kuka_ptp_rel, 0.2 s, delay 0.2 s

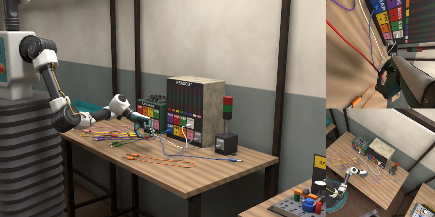R joints -12 31 103 -20 -79 29, 323 -523 921, -31 -53 -79, 86 -51 0, 3, tips 18 34 106, 18 58 108, 6 46 62, -10 43 56, -22 42 51. Torso joints 457. Base. Camera -1015 -1590 1435, 79 57 -21, 59 -81 0

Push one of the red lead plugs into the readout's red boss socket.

PTP_REL {A1 -0.02, A2 0.14, A3 -0.14, A4 0.18, A5 0.14, A6 0.10}
GRIP(0.0)
SET_base({forward 0.1, left 0.4, turn_left 0.05})
